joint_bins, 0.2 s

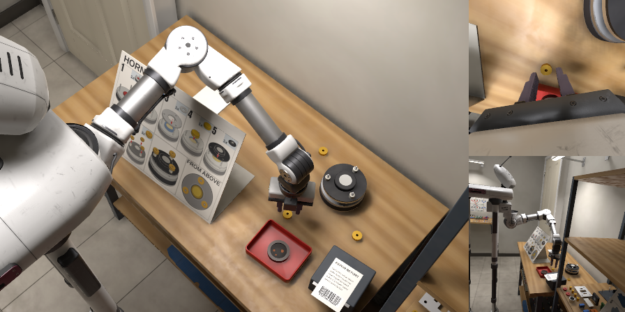R joints -10 107 117 108 81 60 -127, 622 -282 847, 1 1 -100, 58 -81 0, 36. Torso joints 675. Base. Camera 62 -655 2195, 36 37 -85, 70 -72 -1

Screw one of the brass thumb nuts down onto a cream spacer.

128 127 130 129 131 126 127 84 128 128 128 128
